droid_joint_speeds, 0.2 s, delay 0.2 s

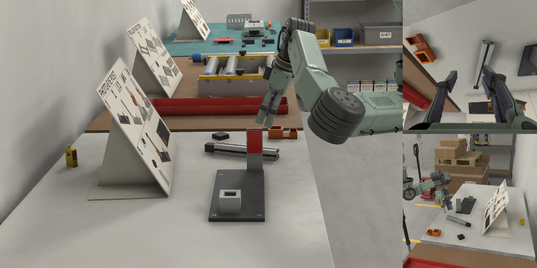R joints -32 95 59 132 82 96 112, 541 -237 113, 24 -28 -93, 58 81 -10, 54. Torso joints 596. Base. Camera 1157 1351 583, -25 -92 -29, -96 27 -4

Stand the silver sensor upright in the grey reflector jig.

[-0.02, -0.08, 0.18, -0.03, 0.20, -0.06, 0.27, 0.55, 0.000, 0.000, 0.000, 0.00]
